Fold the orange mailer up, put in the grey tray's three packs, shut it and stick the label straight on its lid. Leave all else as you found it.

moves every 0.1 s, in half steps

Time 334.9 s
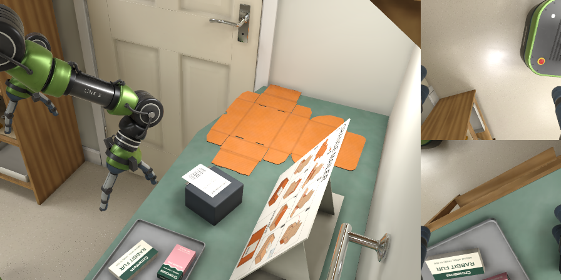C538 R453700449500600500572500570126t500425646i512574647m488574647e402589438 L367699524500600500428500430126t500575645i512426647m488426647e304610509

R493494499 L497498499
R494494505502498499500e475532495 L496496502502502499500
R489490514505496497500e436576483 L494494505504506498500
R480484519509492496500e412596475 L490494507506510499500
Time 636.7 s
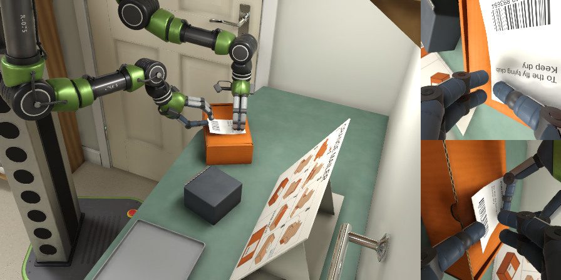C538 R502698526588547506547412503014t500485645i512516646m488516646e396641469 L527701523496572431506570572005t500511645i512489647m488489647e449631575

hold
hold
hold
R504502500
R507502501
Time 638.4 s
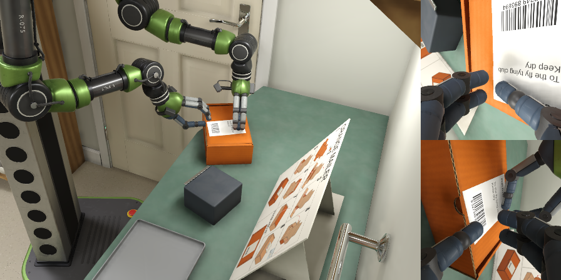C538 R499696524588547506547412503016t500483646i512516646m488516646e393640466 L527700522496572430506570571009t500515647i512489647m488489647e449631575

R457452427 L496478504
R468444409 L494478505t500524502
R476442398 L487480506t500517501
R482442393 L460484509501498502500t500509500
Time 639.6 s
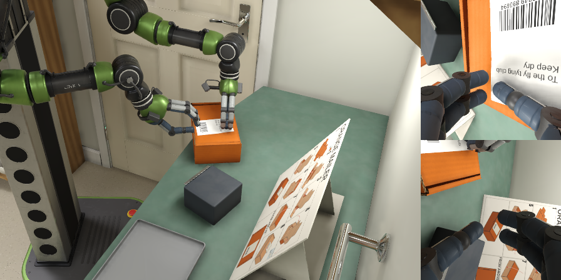C538 R492680495588547506547412503016t500483646i512516646m488516646e369632467 L518701524496572431504570572005t500511644i512489647m488489647e439636578

hold
L496510497t500507504
L497506495t500510505
L497494495t500512505
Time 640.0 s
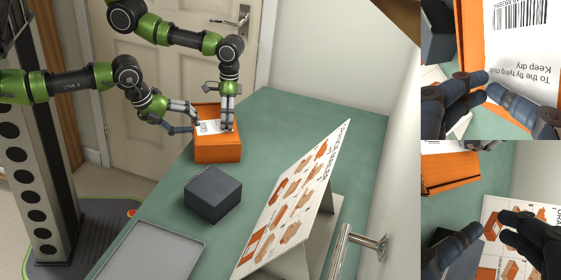C538 R492680495588547506547412503016t500483646i512516646m488516646e369632467 L518702524496572431504569572000t500504642i512489647m488489647e439636578

L497482495t500513505
L496472497t500513505
L497468499t500511504
L496466502
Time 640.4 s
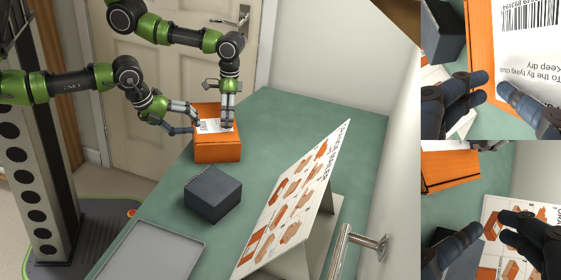C538 R492681495588548506547412503016t500483646i512516646m488516646e369632467 L518699523496572431504569572010t500516647i512489647m488489647e438636578

L492470502t500503500
L460478500t500500499
L431488496t500498499
L436504496t500497499
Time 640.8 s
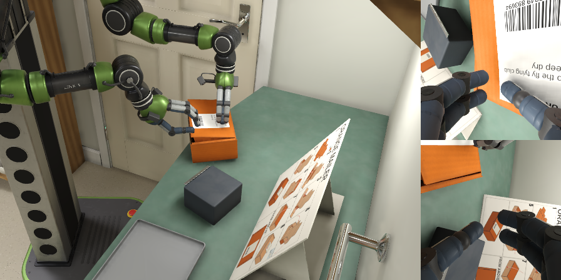C538 R492680495588547506547412503016t500483646i512516646m488516646e369632467 L514695523496572431504569572013t500519648i512489647m488489647e433638580

L461518497t500496499
L487530500t500495498
L498536501t500496498
L500538500t500497499
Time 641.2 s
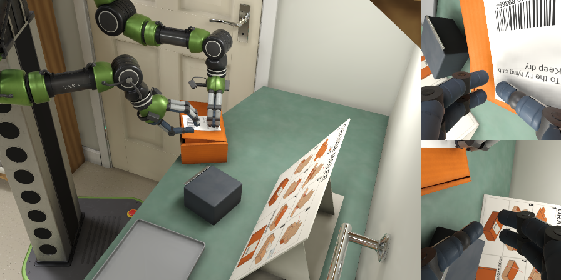C538 R492680495588547506547412503016t500483646i512516646m488516646e369632467 L508699523496572431504570572007t500513645i512489647m488489647e430639581

L498536501
hold
L496516500t500505502
Lt500509504
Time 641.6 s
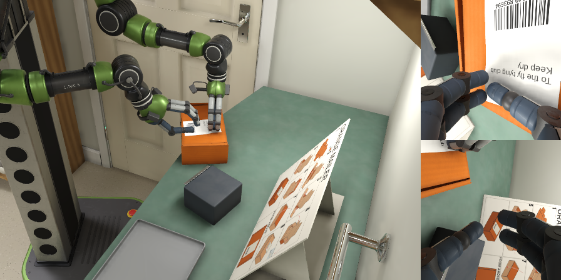C538 R492680495588547506547412503016t500483646i512516646m488516646e369632467 L508702523496572430504570572000t500504642i512489647m488489647e430639580

Lt500511505
Lt500513505
Lt500514506
Lt500516506
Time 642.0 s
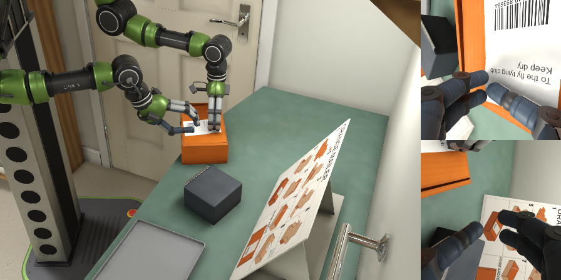C538 R492680495588547506547412503016t500483646i512516646m488516646e369632467 L508702523497572431504569572000t500505642i512489647m488489647e430639580

Lt500518507
Lt500519507
Lt500520507
R499498498 Lt500521507
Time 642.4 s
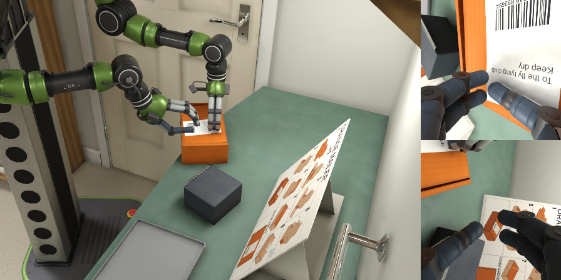C538 R492680495588547506547412503016t500483646i512516646m488516646e369632467 L508702523497572431504570572000t500506643i512489647m488489647e430639580

Lt500522507
Lt500524507
R500500500 Lt500525507
Lt500526506
Lt500527506
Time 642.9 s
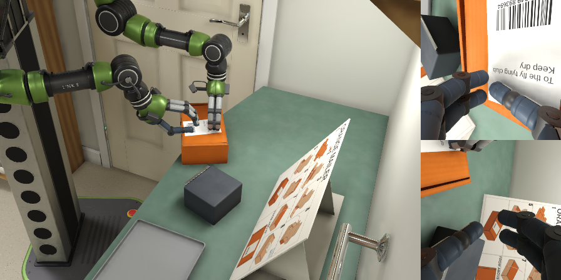C538 R491680495588547506547412503016t500483646i512516646m488516646e369632467 L508702523497572430505570572001t500507644i512489647m488489647e430639580

Rt500502499 L496512500t500527506
R500504500t500507498i500496499m500496499 L496508502t500528506
R499506503t500504500i500497500m500497500 L496502502t500528506
R500508504498498501500t500505498i500496499m500496499 L497498504t500527506
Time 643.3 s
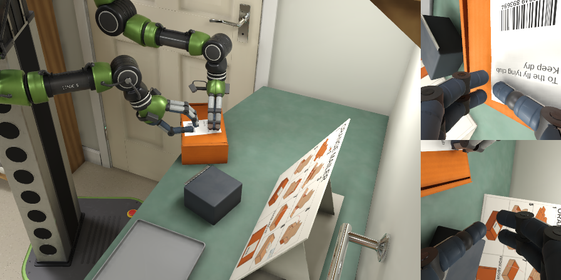C538 R491681494588547506547412503009t500488645i512514646m488514646e369632467 L508701522497572430505570572006t500512645i512489647m488489647e430639580

R504506509499496503500t500512495i500490497m500490497 L500498504t500526506
R511504513498494505500t500501500i500499500m500499500 L504502504
R517506521497490508500t500505499i500496499m500496499 L514506502
R525508528496486511500t500493503i500504502m500504502 L525508501t500520503
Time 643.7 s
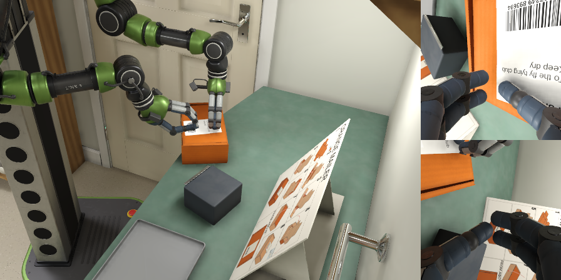C538 R492682496586550508549413505000t500493643i512509645m488509645e371633467 L509699522496571430504570571011t500517647i512489647m488489647e431639580

R533512535495482513500i500502502m500502502 L539508498t500518503
R543514541495478518500 L547510497t500516502
R551516548493474521500 L555510495t500515503
R555516553492472524500t500499501 L559510493t500514503
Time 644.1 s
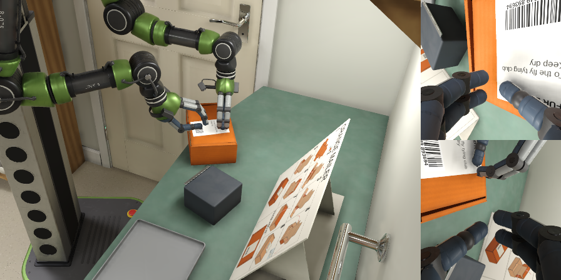C538 R498684502581556516555417513006t500488645i512511647m488511647e382638471 L515699522496571430504570571012t500518647i512489647m488489647e438636578

R557518557493470526500 L561508492t500513503
R555518557493470526500 L558508491t500512503
R553518557495472525500 L555508493t500511503
R547516550494474523500 L547508495
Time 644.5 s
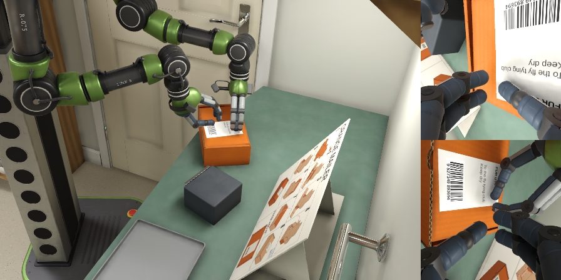C538 R507687512568568526563427527007t500487646i512511647m488511647e401642476 L525699521496571430504570571011t500517647i512489647m488489647e448631575

R539512543495478518500 L536506496t500510502
R529508532495482513500 L525506497
R518504522497488508500 L514506497t500510502
Lt500509502
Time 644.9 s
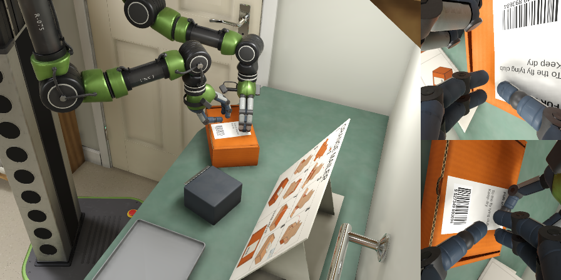C538 R514690520556576532566435538007t500487646i512511647m488511647e413642481 L532700520496572430504570571009t500515646i512489647m488489647e454628573

hold
R500500500 Lt500508503
hold
Lt500507503
R501508502 Lt500507502
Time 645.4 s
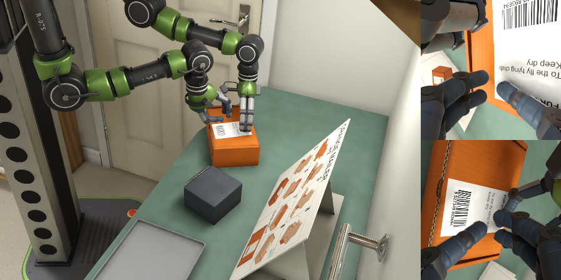C538 R514690521555577532566436539007t500487646i512511647m488511647e414642481 L532700520496572431504570572009t500515646i512489647m488489647e454628573

R505520506500498500500 Lt500506502
R508532512500496500500
R509538513500494500500 Lt500506502
R508536512
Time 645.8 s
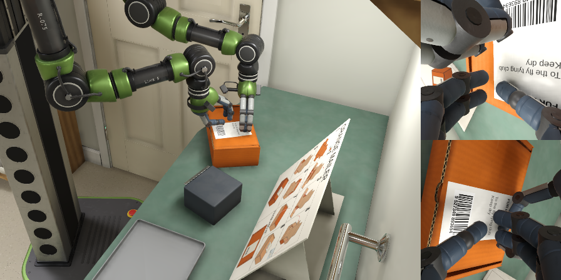C538 R515695522555577533565436540007t500487646i512511647m488511647e415642481 L532700520496572431504570572008t500514646i512489647m488489647e454628573

R504532507500496500500 Lt500505502
R501526502
R498526501 Lt500505501
R497524499
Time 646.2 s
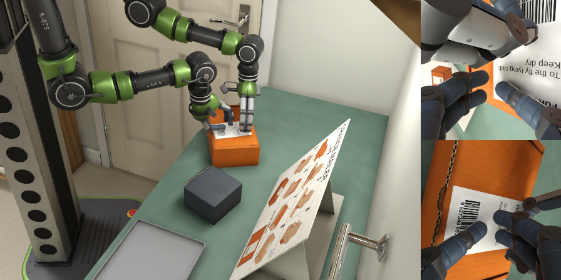C538 R516699523554577534565436541007t500487646i512511647m488511647e416642482 L532700520496572431504569572008t500514646i512489647m488489647e454628573

R498526501 Lt500505501
R497520499
R500516500 Lt500504501
Rt500493503
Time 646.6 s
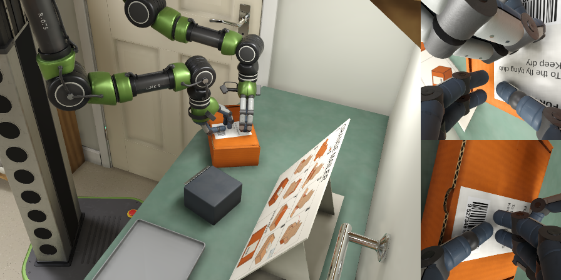C538 R516703523554577534565436541000t500494643i512511647m488511647e416642482 L532700520496572431504569572008t500514646i512489647m488489647e454628573

Rt500491504 Lt500503501
Rt500489505
Rt500487505 Lt500502502
Rt500486506 L497500499
Rt500485506 L499496498
Rt500484506 L501492497t500502501
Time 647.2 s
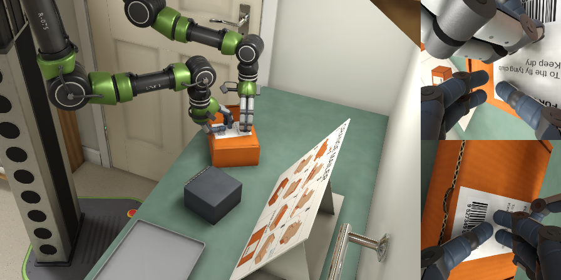C538 R516702523554577534565436541001t500493643i512511647m488511647e416642482 L532700520496572431504569572008t500514647i512489647m488489647e454628573

Rt500483506 L504492500
Rt500482506 L509494500t500500499
Rt500481506 L514494502
Rt500480506 L517494503t500497499
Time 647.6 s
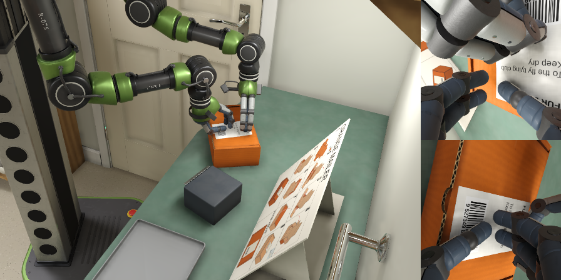C538 R516702523555576534564435541002t500492644i512511647m488511647e416642482 L533699520496572431504570572010t500516647i512489647m488489647e455627573

R496514500 L519492502
Rt500479506 L519492502t500496499
Rt500478505 L519490502t500495498
Rt500478505 L521490501
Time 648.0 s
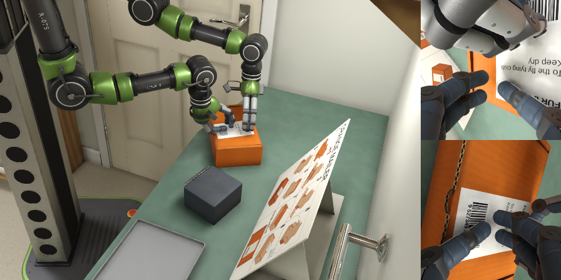C538 R517702523555576534564435541003t500491644i512511647m488511647e416642482 L534699520495572431503570572010t500516647i512489647m488489647e457626573

Rt500477505 L521490503t500494497
Rt500476506 L521488503t500493497
L523488502t500492497
Rt500476506 L523488502t500492497
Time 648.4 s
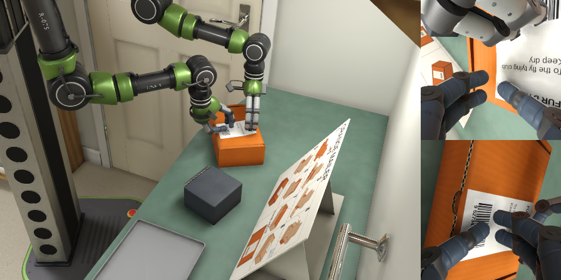C538 R517702523555576534564435541004t500490644i512511647m488511647e416642482 L536699520495572431503570572010t500516646i512489647m488489647e460624572

L523488502t500491497
Rt500475506 L521488501
L516488501t500490496
hold
